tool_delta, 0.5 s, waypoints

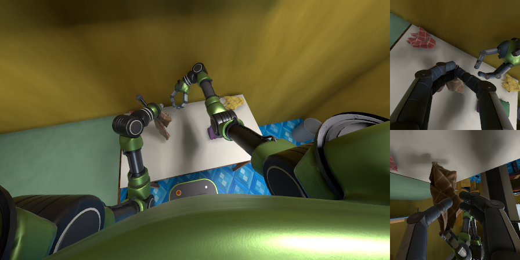R -111 634 484, -34 58 -74, 91 0 -42, 12, tips 0 -13 143, 12 16 145, -12 15 145. L -201 541 392, -15 75 65, 85 -24 47, 0, tips 0 7 145, 12 -7 147, -12 -7 146. Base. Head -11 63. Camera 853, 0 89 45, 100 0 0

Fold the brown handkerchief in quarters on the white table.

R498498501498500499512t500493503i500505501m500505501 L510504508478494531500t500487493i500512495m500508496 B500500500 E500500
